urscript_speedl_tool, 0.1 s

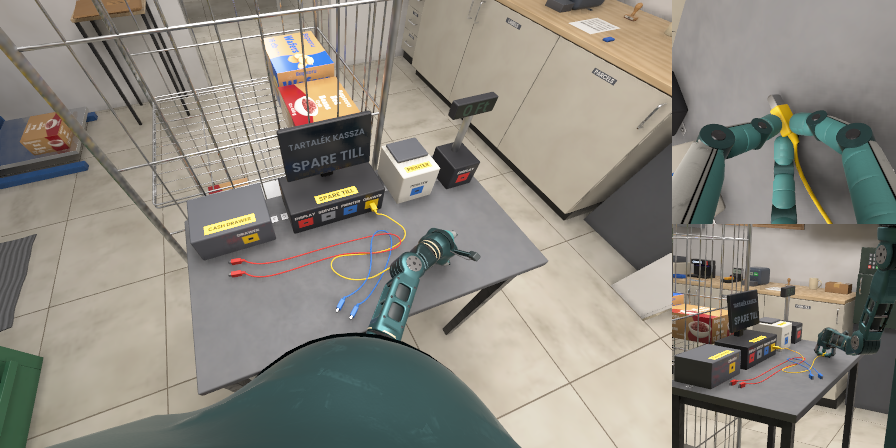R 317 744 453, 47 75 47, -62 66 -43, 10, tips 0 -11 153, 13 7 153, -12 7 153. Base. Head 11 54. Camera 765, 0 81 58, 100 0 0

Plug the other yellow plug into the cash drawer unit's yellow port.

speedl(in_tool([-0.002, -0.017, -0.019, 0.00, 0.00, 0.00]), a=5)
rq_move(255)
set_thumb([0.000, 0.000, 0.000])
set_index([0.000, 0.000, 0.000])
set_middle([0.000, 0.000, 0.000])
set_base([0.000, 0.000, 0.00])
set_head([0.00, 0.00])
